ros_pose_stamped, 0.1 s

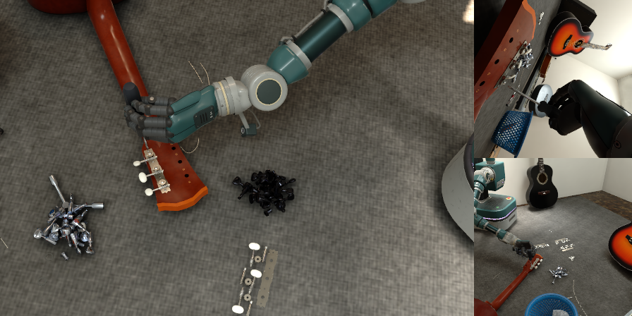R 588 -569 152, 55 -81 -21, 84 53 13, 19, tips 4 28 123, 21 61 125, 4 63 126, -12 64 123, -25 59 109. Camera 823 -87 1004, -34 -33 -88, -80 60 8
pose: {position: {x: 0.5880, y: -0.5688, z: 0.1523}, orientation: {x: 0.410, y: 0.660, z: -0.257, w: 0.574}}
gripper: {position: 0.0186}
thumb: {thumb_x: 0.0041, thumb_y: 0.0282, thumb_z: 0.1230}
index: {index_x: 0.0211, index_y: 0.0606, index_z: 0.1249}
middle: {middle_x: 0.0037, middle_y: 0.0629, middle_z: 0.1261}
ring: {ring_x: -0.0124, ring_y: 0.0638, ring_z: 0.1227}
little: {little_x: -0.0250, little_y: 0.0594, little_z: 0.1086}

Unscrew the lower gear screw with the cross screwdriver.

pose: {position: {x: 0.5874, y: -0.5706, z: 0.1508}, orientation: {x: 0.483, y: 0.620, z: -0.334, w: 0.520}}
gripper: {position: 0.0032}
thumb: {thumb_x: 0.0086, thumb_y: 0.0512, thumb_z: 0.1161}
index: {index_x: 0.0206, index_y: 0.0506, index_z: 0.1216}
middle: {middle_x: 0.0047, middle_y: 0.0567, middle_z: 0.1239}
ring: {ring_x: -0.0124, ring_y: 0.0618, ring_z: 0.1227}
little: {little_x: -0.0250, little_y: 0.0614, little_z: 0.1086}
